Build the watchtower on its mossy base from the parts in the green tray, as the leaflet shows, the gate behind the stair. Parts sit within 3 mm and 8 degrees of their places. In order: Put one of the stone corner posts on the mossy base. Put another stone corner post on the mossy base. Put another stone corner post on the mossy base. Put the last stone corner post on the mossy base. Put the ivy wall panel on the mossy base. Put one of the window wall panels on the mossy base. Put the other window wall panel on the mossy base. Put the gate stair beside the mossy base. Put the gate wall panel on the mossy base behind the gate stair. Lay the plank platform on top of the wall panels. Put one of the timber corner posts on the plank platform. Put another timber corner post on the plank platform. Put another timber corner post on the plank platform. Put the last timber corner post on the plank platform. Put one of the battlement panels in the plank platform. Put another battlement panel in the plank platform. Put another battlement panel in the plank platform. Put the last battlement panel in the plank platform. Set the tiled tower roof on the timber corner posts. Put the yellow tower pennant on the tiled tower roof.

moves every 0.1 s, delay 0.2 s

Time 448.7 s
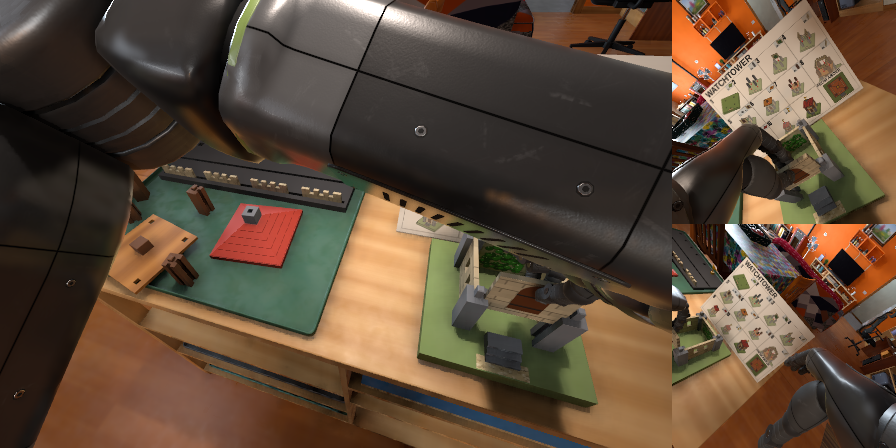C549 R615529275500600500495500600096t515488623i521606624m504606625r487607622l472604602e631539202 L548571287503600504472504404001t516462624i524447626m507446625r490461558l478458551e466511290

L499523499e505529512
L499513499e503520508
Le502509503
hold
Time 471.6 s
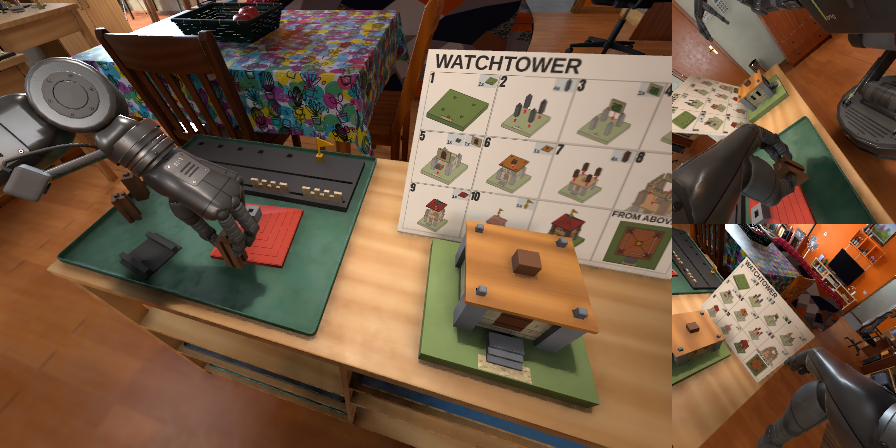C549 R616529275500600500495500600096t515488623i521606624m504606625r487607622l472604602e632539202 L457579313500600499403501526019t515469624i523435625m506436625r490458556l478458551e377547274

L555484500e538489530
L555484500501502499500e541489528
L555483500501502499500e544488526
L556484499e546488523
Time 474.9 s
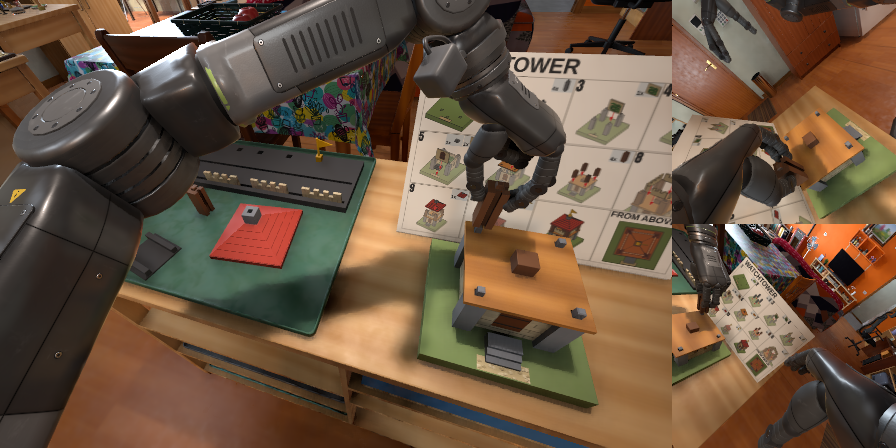C549 R615529275500600500495500600096t515488623i521606624m504606625r487607622l472604602e631539202 L543562314502600499406503535019t515470624i524435625m506436625r490461558l478458551e449532302

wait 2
L499500499500499500500
L499501498
L499503498500499500500
L499504499
L499505499
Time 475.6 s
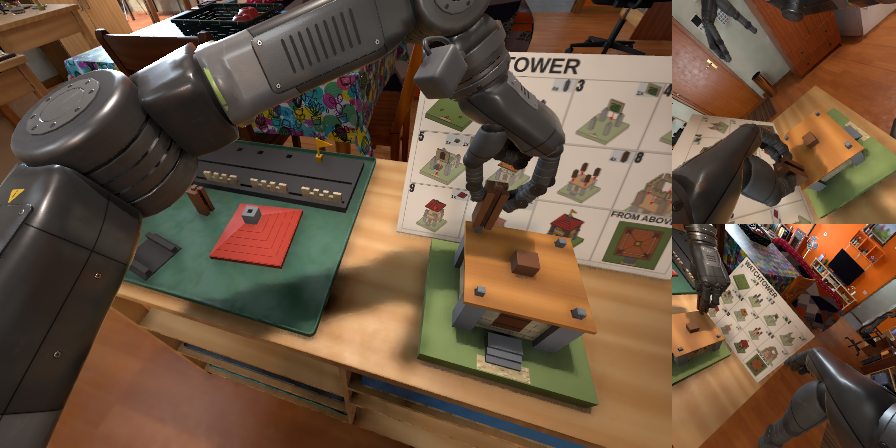C549 R615529275500600500495500600096t515488623i521606624m504606625r487607622l472604602e631539202 L543563314502600499406502534019t515470624i524435625m506436625r490461558l478458551e449532302

L499505499
L499505499
L499505499
L499504499
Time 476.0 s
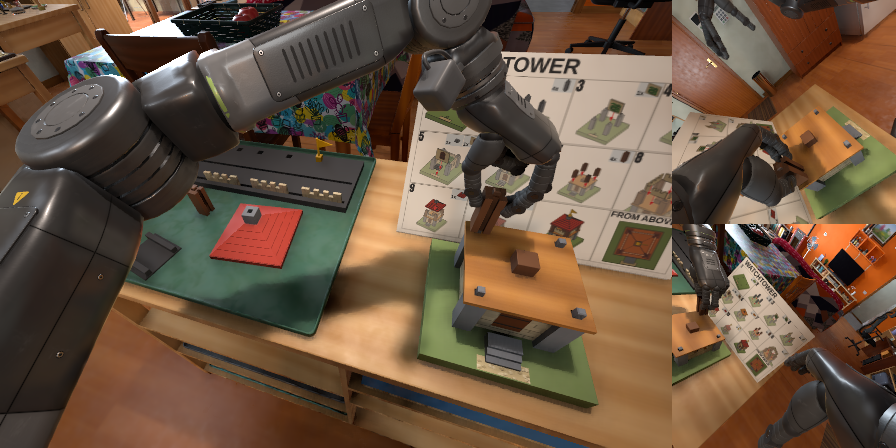C549 R615529275500600500495500600096t515488623i521606624m504606625r487607622l472604602e631539202 L543565314502600499406502534019t515470624i524435625m506436625r490461558l478458551e448534302

L499502499
hold
hold
Lt500489497i499506499m500506498r500501501
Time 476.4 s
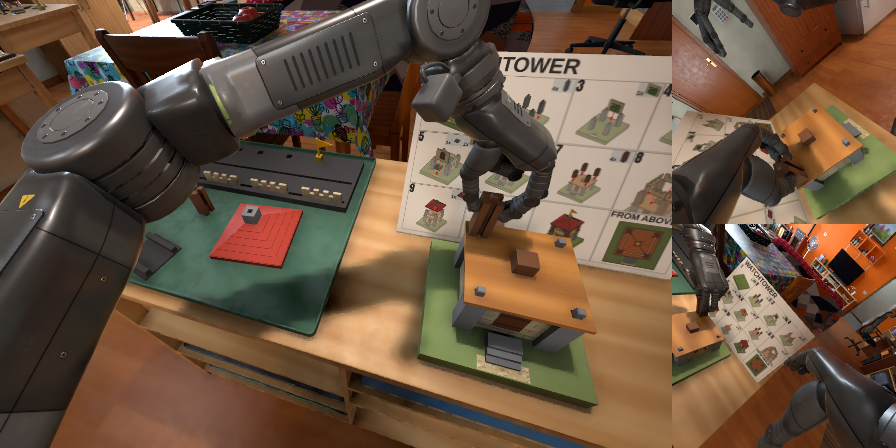C549 R615529275500600500495500600096t515488623i521606624m504606625r487607622l472604602e631539202 L543567314502600499406502534019t515470624i523435625m506436625r490461558l478458551e448535303

L499499499t500497499i500502499m500502499r500500501
L499498499t500501500i500499500m500499500r500499500
Lt500501500i500498500m500499500r500499499
L499497499t500501500i500498500m500498500
L499495499t500502500i500497500m500498500
L498484499500499499500t500507500i500494500m500493500r500500502l500501501
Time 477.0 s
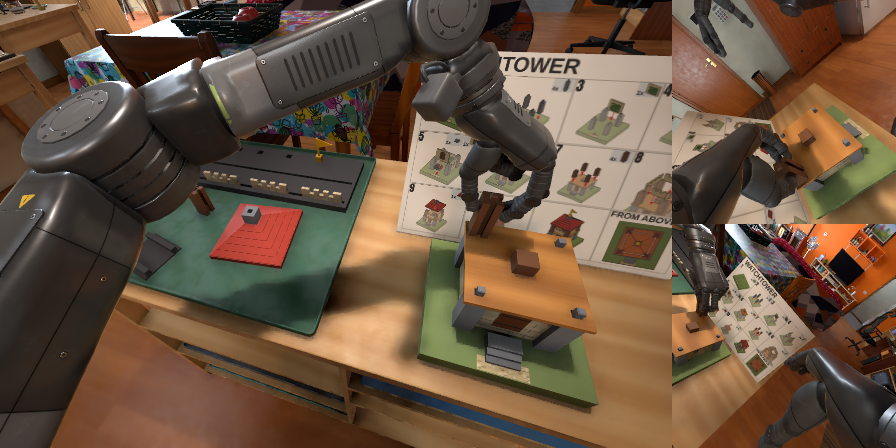C549 R615529275500600500495500600096t515488623i521606624m504606625r487607622l472604602e631539202 L543567314502600499406502534023t515472624i524434625m506434625r490461558l478458551e448535302

L495471500500498499500t500508500i500494500m500493500r500500504l500501504
L485460503500494500500r500498506l501502506e492478495
L475459505500490501500i500498500r500499505e481475494
L464471508500485500500l500500502e466480495
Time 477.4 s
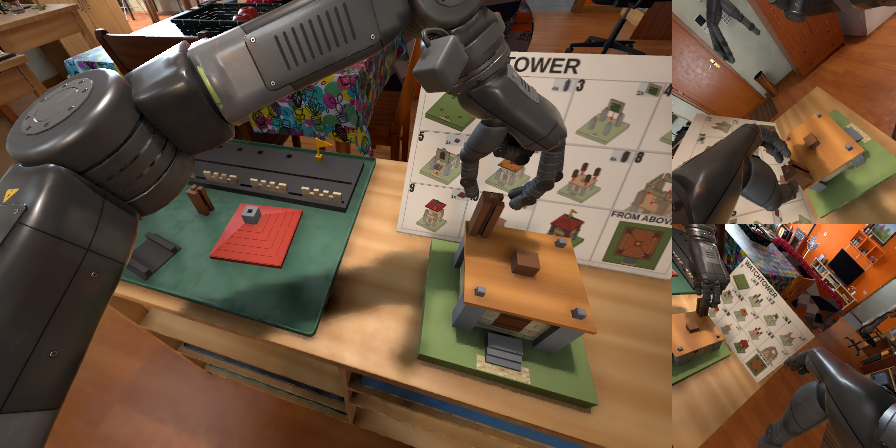C549 R615529275500600500495500600096t515488623i521606624m504606625r487607622l472604602e631539202 L541557314503600499405503530037t515479624i524427625m506427625r490461561l478460554e447530301

L457488509499482500500r500500502l500500502
L453500511499480500500r500500502
L453507510499480500500
L454508510500480500500l501500502e454500490
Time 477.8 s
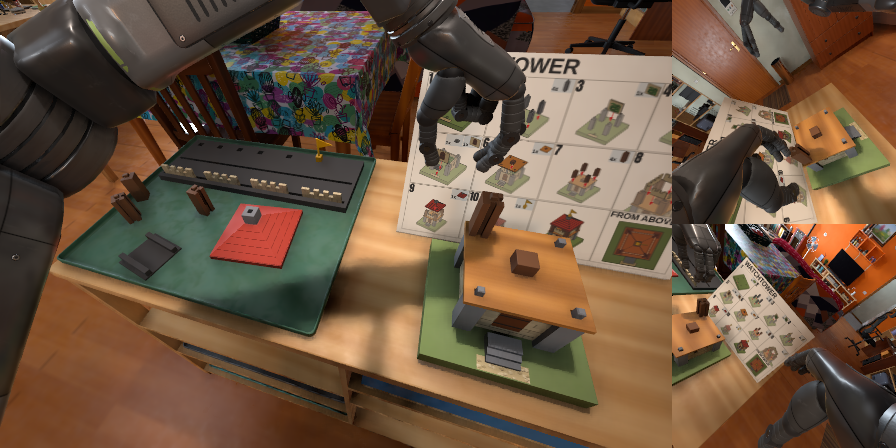C549 R615529275500600500495500600096t515488623i521606624m504606625r487607622l472604602e631539202 L528550318503600499401503510038t515480624i524427625m506426625r490460564l478460557e435524300

L454508510500480501500e455498486
L454507510500480501500e459500485
L453509510499480501500e461502484
L454508510500481500500e463503483
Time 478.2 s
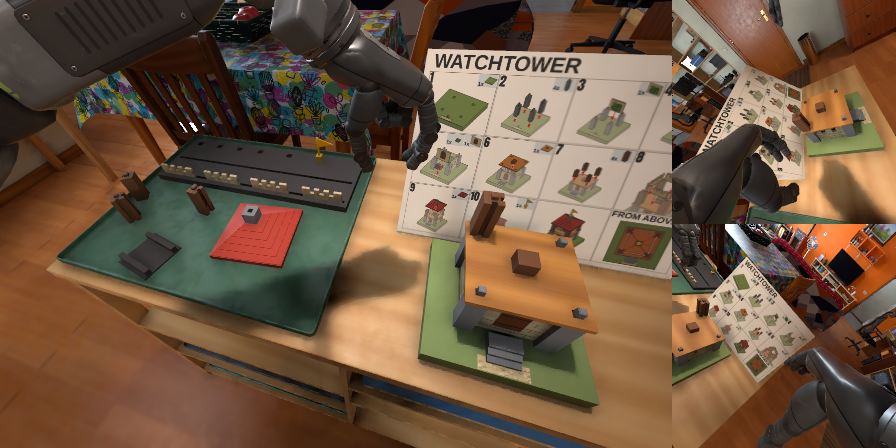C549 R616529274500600500495500600096t515488623i521606624m504606625r487607622l472604602e631539202 L509553322502600499402502481038t515480624i524427625m506426625r490460566l479461559e415524296

L454508511500481500500e465505482
L454508511500480500500e468505481
L454508510500480501500e471503480
L454508510500481501500
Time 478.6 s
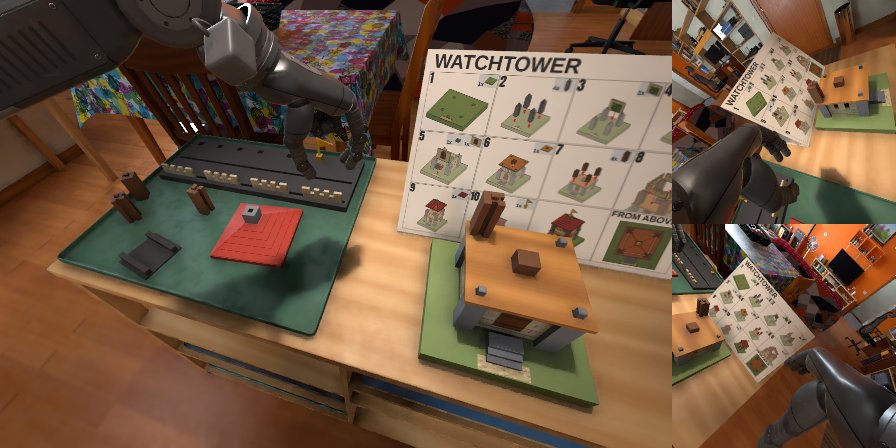C549 R616529275500600500495500600096t515488623i521606624m504606625r487607622l472604602e632539202 L488558328502600500413502451038t515480624i524427625m506426625r490460566l479460559e395526286

L454508510500481501500
L454509511499480500500
L454509510500480500500
L453508510500480501500
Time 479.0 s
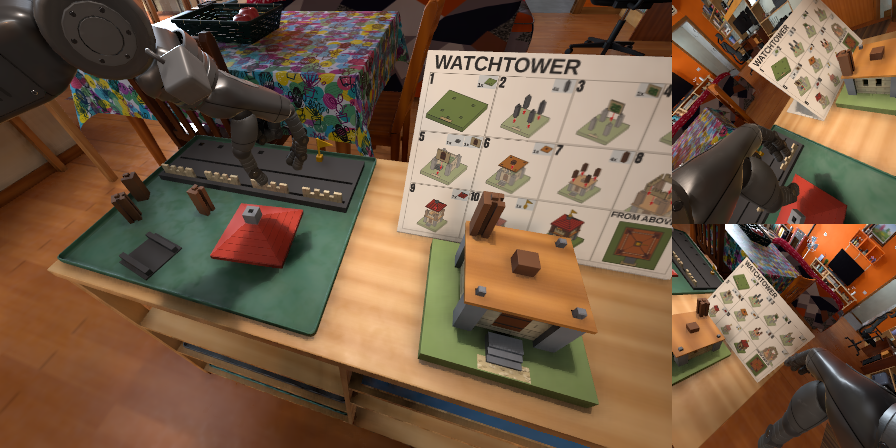C549 R616529275500600500495500600096t515488623i521606624m504606625r487607622l472604602e632539202 L472561331502600500427501432038t515480624i524427625m506426625r490460566l479460559e387529280

L453508510500480501500e482506480
L454508511500480501500
L455508510500480501500
L454509510500480500500
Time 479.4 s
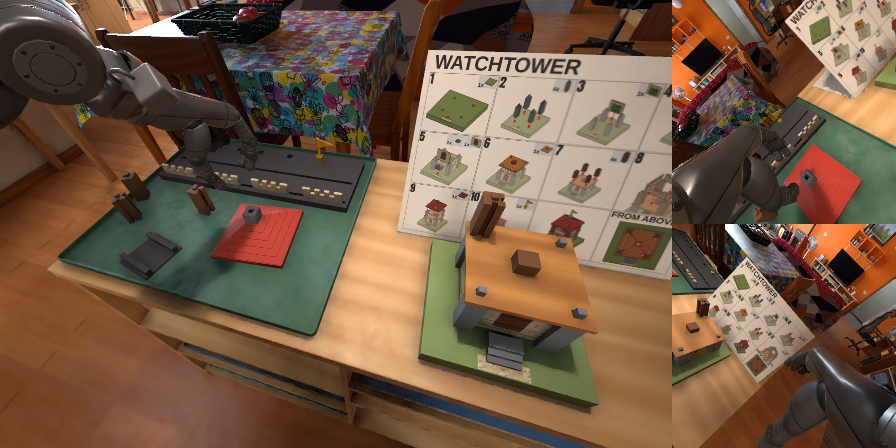C549 R616529275500600500495500600096t515488623i521606624m504606625r487607622l472604602e632539202 L453565336502600500449501414038t515480624i524427625m506426625r490460566l479460559e378533272

L454509510500480500500
L454508510500480501500
L454508511500480501500
L454508511500480501500e494506489
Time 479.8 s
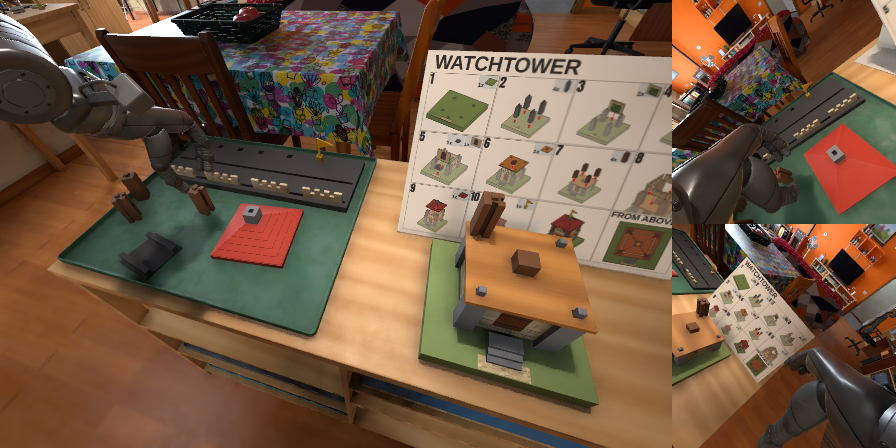C549 R616529275500600500495500600096t515488623i521606624m504606625r487607622l472604602e632539202 L435569341502600500475500403038t515480624i524427625m506426625r490460566l479460559e372537265

L455508510500480501500e494504489
L454508510500480501500e495503491
L455508510500480500500
L455508510500480500500
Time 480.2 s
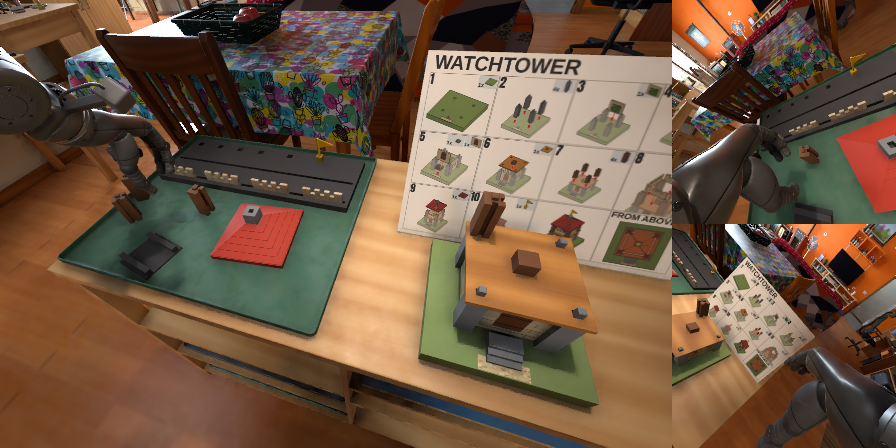C549 R616529275500600500495500600096t515488623i521606624m504606625r487607622l472604602e632539202 L416573345501600500504500400038t515480624i524427625m506426625r490460566l479460559e369540260

L455509510501480501500
L456509510501481501500
L459510509500483501500
L468511507500486500500
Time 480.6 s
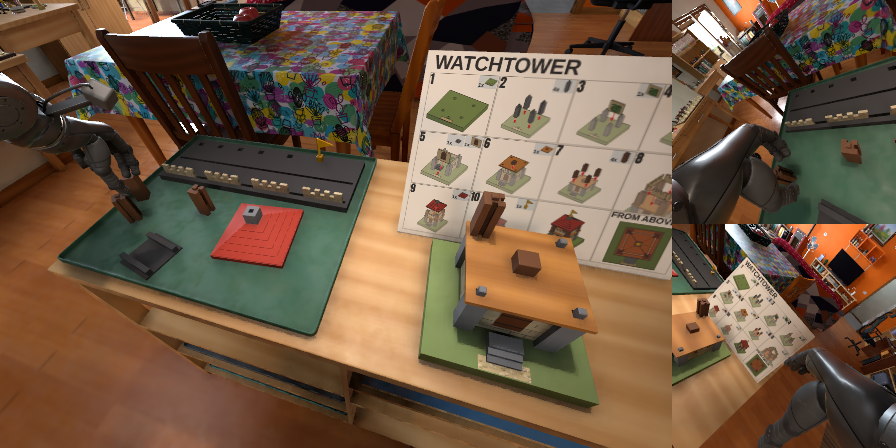C549 R616529275500600500495500600096t515488623i521606624m504606625r487607622l472604602e632539202 L398577350501600500532500405038t515480624i524427625m506426625r490460566l479460559e367542258

L478512505500490501500
L489508502
hold
L500499499501500500500
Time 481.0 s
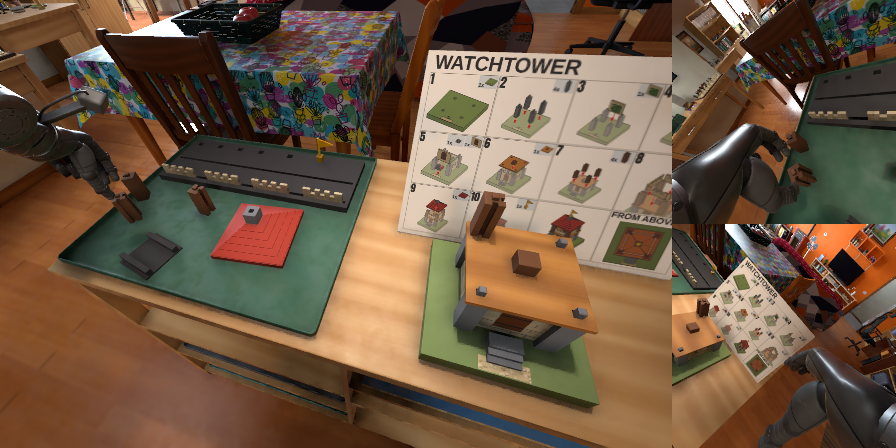C549 R616529275500600500495500600096t515488623i521606624m504606625r487607622l472604602e632539202 L385582353500600500548500412038t515480624i524427625m506426625r490460566l479460559e367543258

hold
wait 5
L501498499
hold
hold
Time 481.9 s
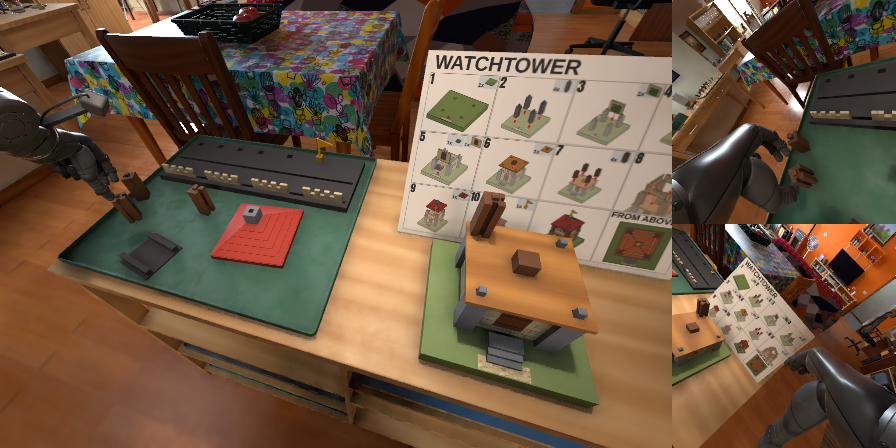C549 R616529275500600500495500600096t515488623i521606624m504606625r487607622l472604602e632539202 L385582353500600500548500412038t515480624i524427625m506426625r490460566l479460559e367543258

L501499499
hold
L500499499
L499505499
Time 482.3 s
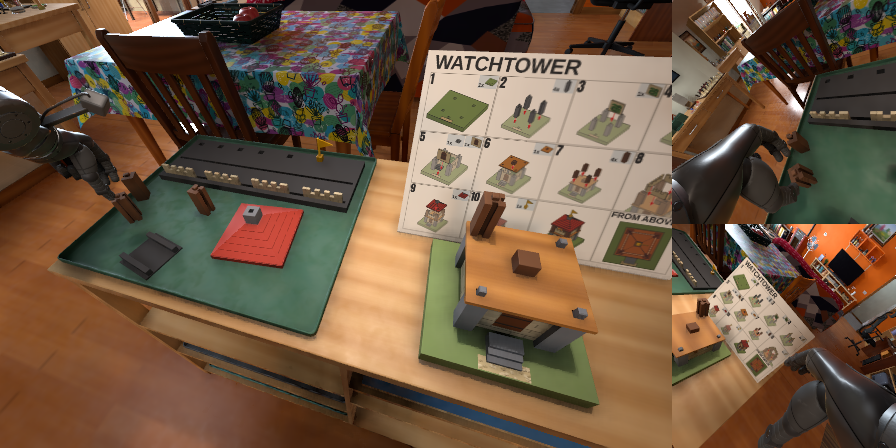C549 R616529275500600500495500600096t515488623i521606624m504606625r487607622l472604602e632539202 L386582353500600500548500412038t515480624i524427625m506426625r490460566l479460559e367543258

L500515499
L500523498
L500525498
L500519499e499499500
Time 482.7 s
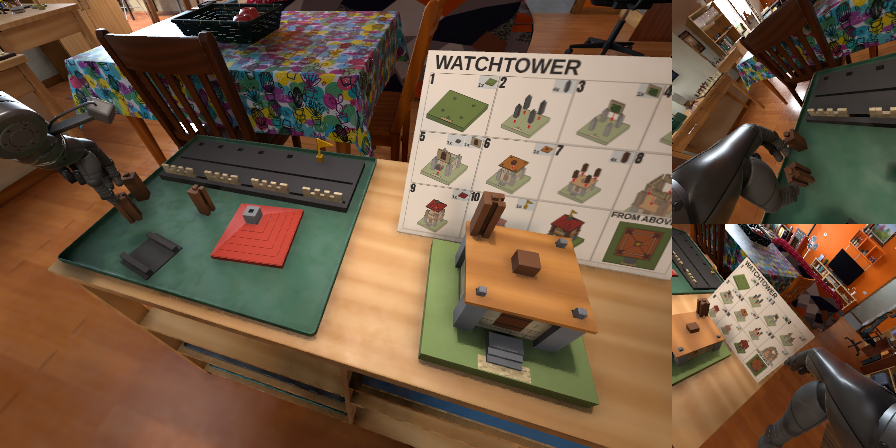C549 R616529275500600500495500600096t515488623i521606624m504606625r487607622l472604602e632539202 L386588353500600500548500412038t515480624i524427625m506426625r490460566l479460559e367545257

Le501498501
L500499499500500500500
hold
L500499499
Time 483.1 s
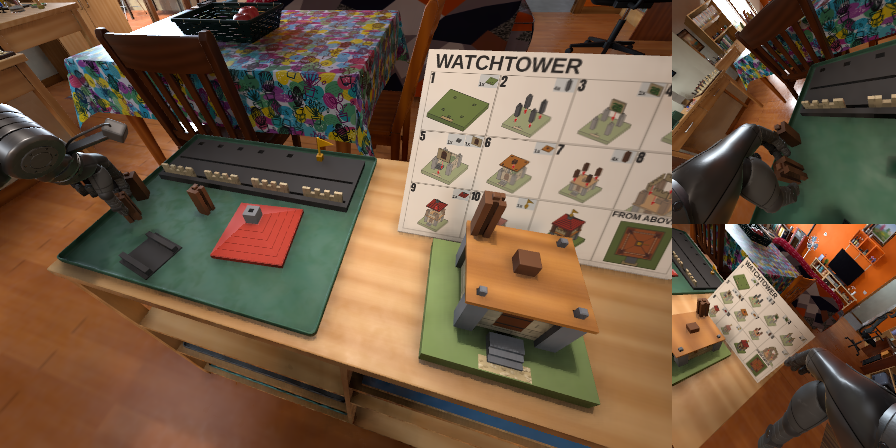C549 R616529275500600500495500600096t515488623i521606624m504606625r487607622l472604602e632539202 L386592353500600500548500412039t515480624i524427625m506426625r490460566l479460559e367545257

Lt500498500i500502500m500503500
Lt500492500i500508500m500509500
Lt500489500i500512500m500512500
Lt500489500i500511500m500507500
Lt500497500i500505500m500506500
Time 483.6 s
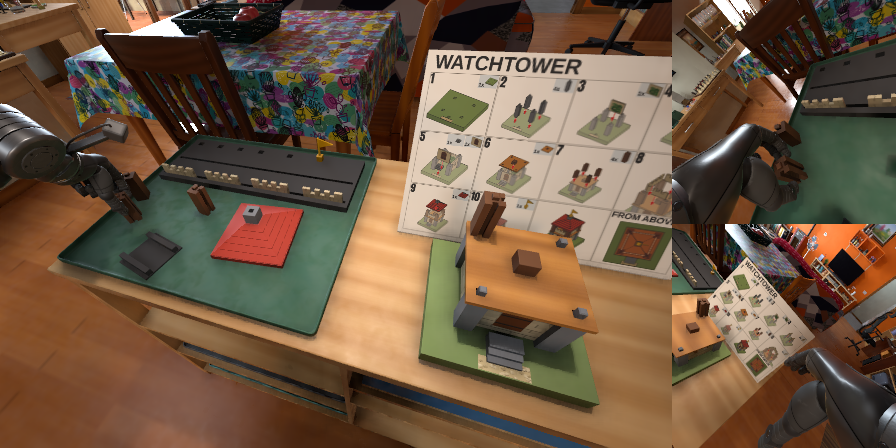C549 R616529275500600500495500600096t515488623i521606624m504606625r487607622l472604602e632539202 L386593352500600500548500413025t515474624i524433625m506434626r490460566l479460559e367545257

Li500501499m500502499
Lt501491497i499504498m500506497r500499498l500500498
Lt502483494i499507497m499507496r500500497
L500498499t502482495m499508497l501500497
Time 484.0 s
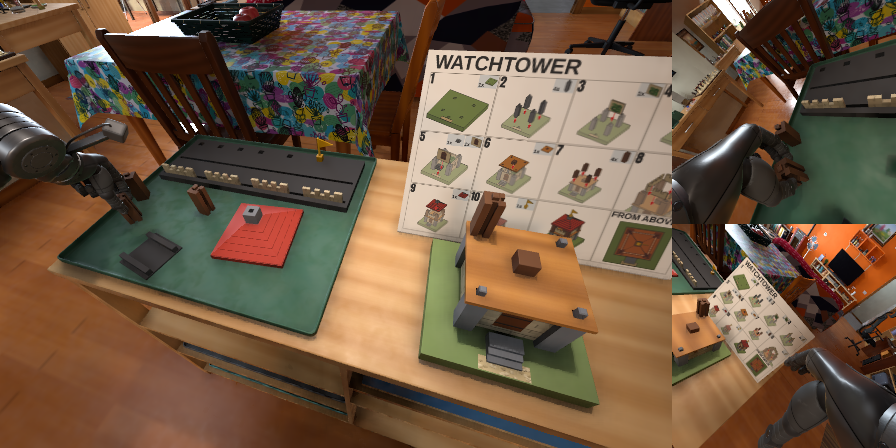C549 R616529275500600500495500600096t515488623i521606624m504606625r487607622l472604602e632539202 L386593353500600500548500413021t514473625i524437625m506437626r490460566l479460559e367545257

L500493499t502482495i499509498m499509497r500500497
L500488499t502483495r500500497l501500498
L500485499l500500498
L500486499r500500497l500500498
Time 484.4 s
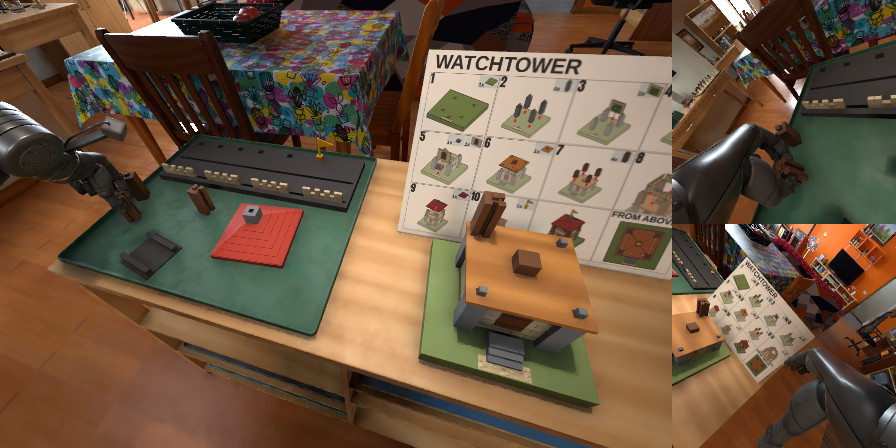C549 R616529275500600500495500600096t515488623i521606624m504606625r487607622l472604602e632539202 L386591352500600500548500413018t515471624i524437625m506437625r490460562l479460556e367545257

L500491500
Lr500499497l500499498
hold
hold
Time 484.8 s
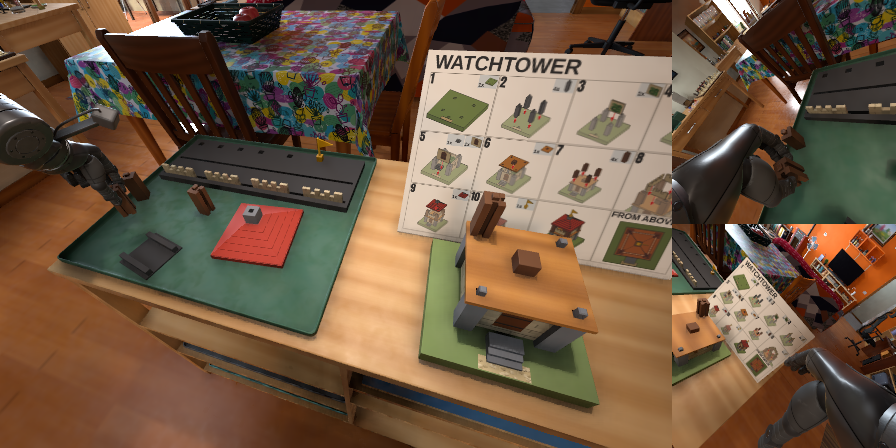C549 R616529275500600500495500600096t515488623i521606624m504606625r487607622l472604602e632539202 L386587353500600500548500412018t515471624i524437625m506438625r490460558l479460553e367544257

L514495495500505500500r500499498l500499498
L529491491500511500500
L543487488500516500500
L549486487500518500500r499498499
L552485487500520499500e502492506
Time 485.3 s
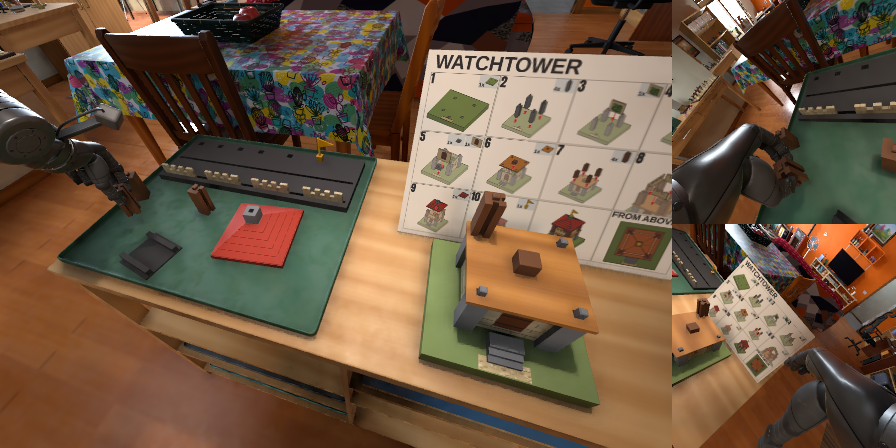C549 R616529275500600500495500600096t515488623i521606624m504606625r487607622l472604602e632539202 L391586351500600500542500409018t515471624i524437625m506438625r490459557l478459551e367544257

L552485486499520499500
L553484486500520499500
L553485486500520500500
L552486486500520500500
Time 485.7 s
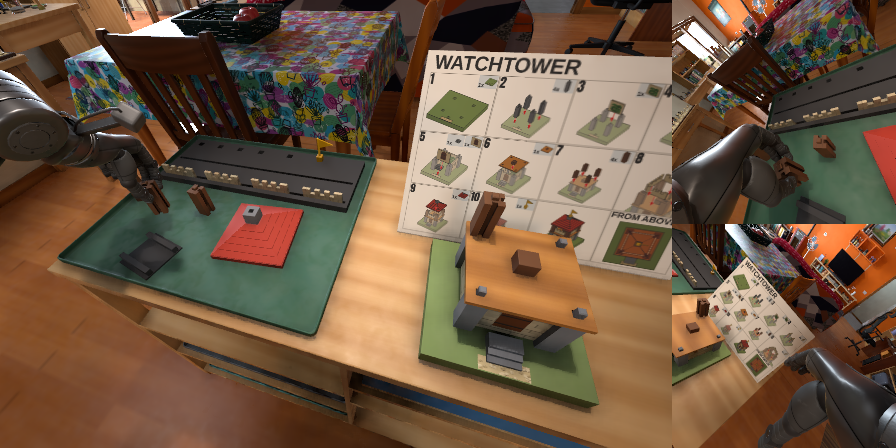C549 R616529275500600500495500600096t515488623i521606624m504606625r487607622l472604602e632539202 L414580345500600500513500401018t515471624i524437625m506438625r490457556l478458551e369541260

L552486486499520499500e511489516
L552486486499520499500e514486515
L553485486500520499500e515485518
L552486486500520500500e517487520
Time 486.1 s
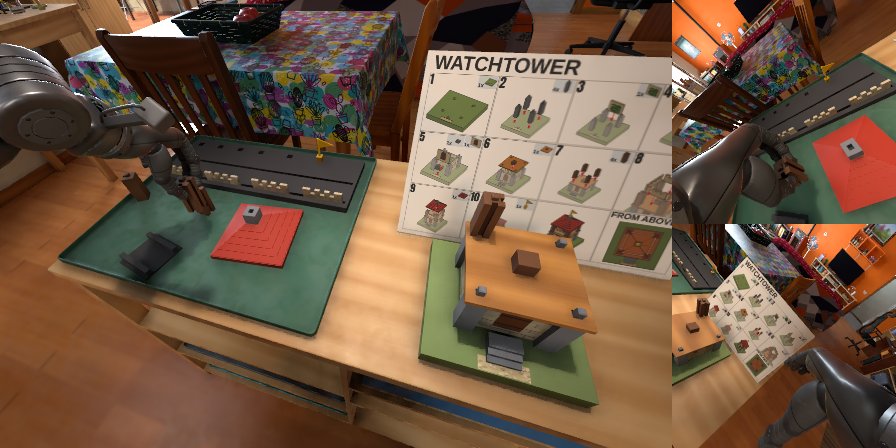C549 R616529275500600500495500600096t515488623i521606624m504606625r487607622l472604602e632539202 L433575341500600499488499401018t515471624i524437625m506438625r490457556l478458551e371539265

L552484486500520499500e519486520
L553485485500520499500
L551485486500520499500
L552485486500520499500
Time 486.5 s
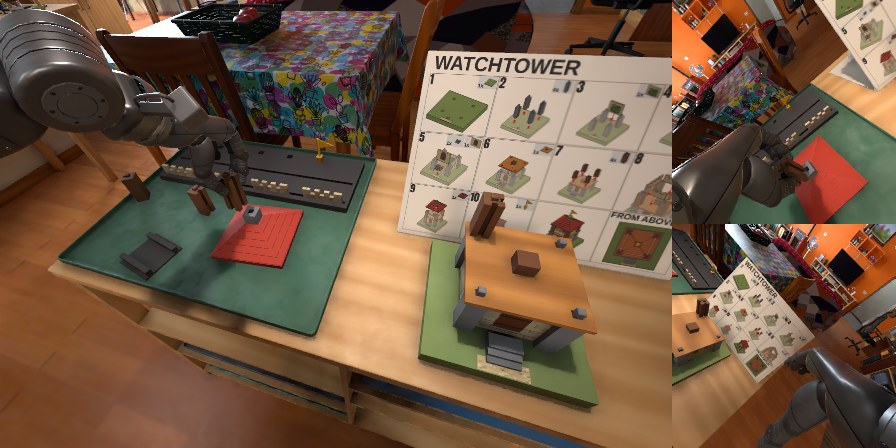C549 R616529275500600500495500600096t515488623i521606624m504606625r487607622l472604602e632539202 L455569335500600499460499408018t515471624i524437625m506438625r490457556l478458551e378532272

L552485487500520499500e528488522
L552485486500520499500e531486521
L552485486500520499500
L552485485500520499500
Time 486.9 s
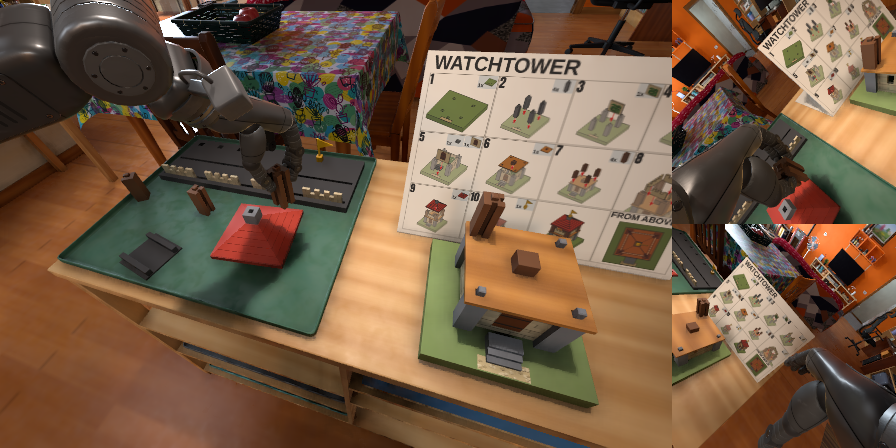C549 R616529275500600500495500600096t515488623i521606624m504606625r487607622l472604602e632539202 L480562329500600499433500426018t515471624i524437625m506438625r490457556l478458551e392525283

L552486486500520500500
L551486486500519500500e542492519
L552485486500520499500e543493517
L552485486500520499500e546496516
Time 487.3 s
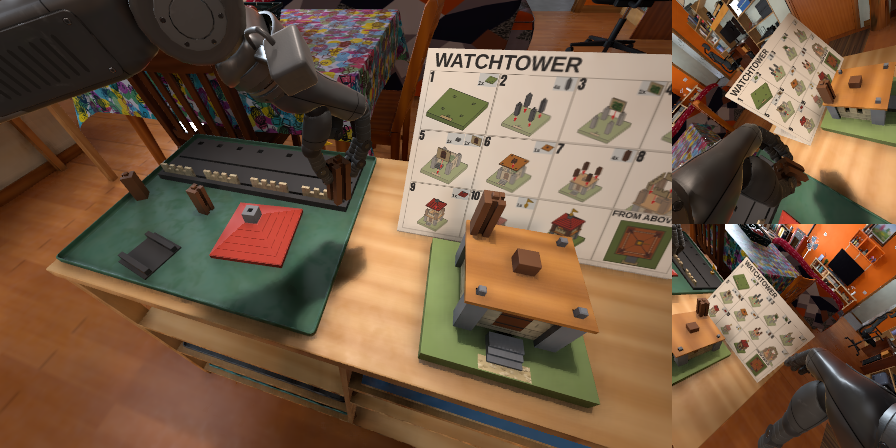C549 R616529274500600500495500600096t515488623i521606624m504606625r487607622l472604602e632539202 L498557324500600499417499444018t515471624i524437625m506438625r490457556l478458551e403522290

L551485486500520499500e548498514
L551486486500519499500e550501512
L551485486500519499500e552500508
L551486486500520499500e555502505
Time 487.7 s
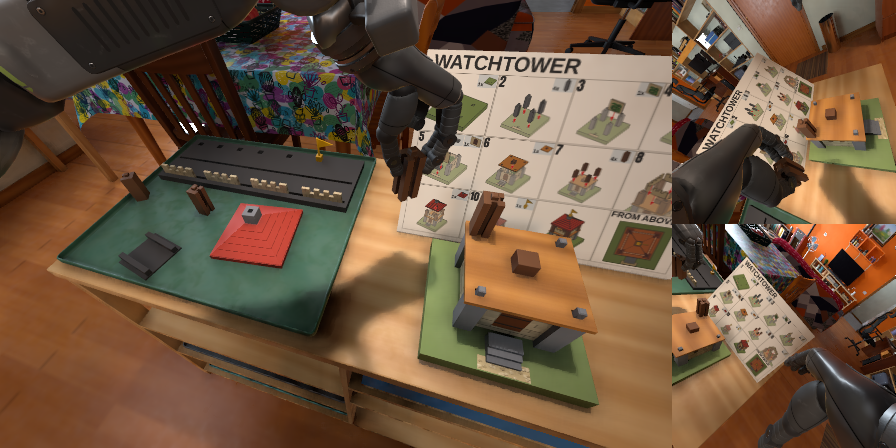C549 R616529275500600500495500600096t515488623i521606624m504606625r487607622l472604602e631539202 L523551318500600498404500474018t515471624i524437625m506438625r490457556l478458551e428520298

L552485486500520499500e560502501
L551487486500520499500e562502496
L551488486500520499500e563497488
L550498485500519499500t501483495i498510497e561494483
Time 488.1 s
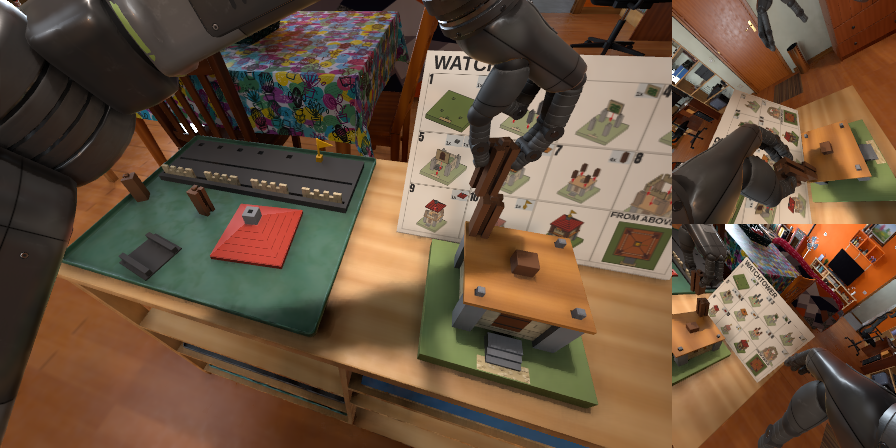C549 R615529274500600500495500600096t515488623i521606624m504606625r487607622l472604602e631539202 L544545312500600498400500501018t515471624i524437625m506438625r490457556l478458551e451520298

L546512486501518499500e557501481
L533529491501513499500
L519540495500507499500
L506540498500503499500
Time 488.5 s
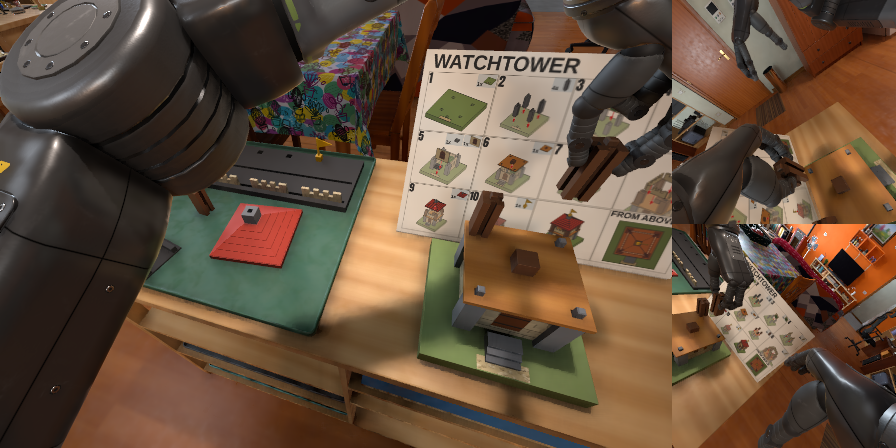C549 R615529275500600500495500600096t515488623i521606624m504606625r487607622l472604602e631539202 L563546307500600498403501525018t514471624i524438625m506438625r490457556l478458551e469520293

L500528499
L499514499
hold
hold
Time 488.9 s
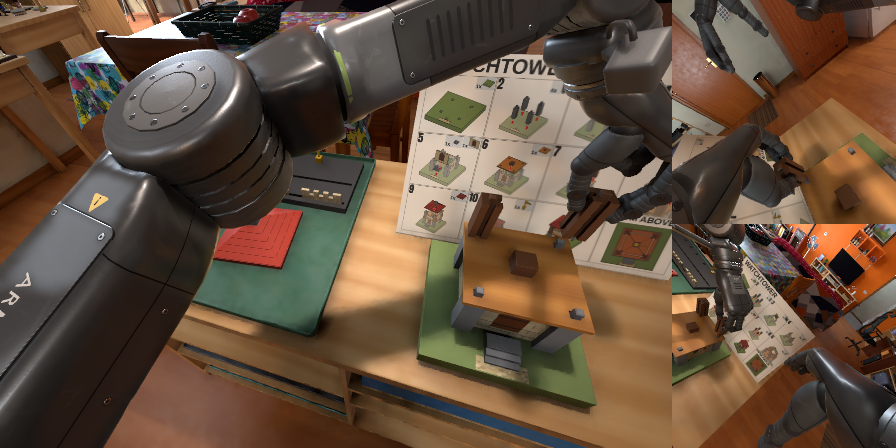C549 R615530275500600500495500600096t515488623i521606624m504606625r487607622l472604602e631539202 L568562306501600498405502532018t514471624i523438625m506438625r490457556l478458551e473529294

hold
hold
hold
L498499499
L497499499
